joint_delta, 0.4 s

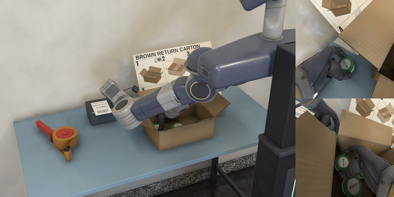R joints -28 62 -89 61 24 -82 127, 431 222 39, 11 27 -96, 93 -36 0, 55, tips 16 11 125, 24 82 125, 6 81 125, -10 43 56, -22 41 51. L joints 49 61 -81 50 97 -55 -40, 595 282 32, -13 -22 -97, -86 52 0, 59, tips 15 -10 124, 24 -84 125, 6 -83 125, -10 -40 66, -21 -39 60. Torso joints 571. Base. Camera -915 816 1053, 80 -33 -51, -39 -92 -2

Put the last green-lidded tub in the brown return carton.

R500500500500500500500512t500493500i500508500m500508500r500500501l500500501 L500500500500500500500482t501485499i499507500m500507499r500500497l500500497 B500500500
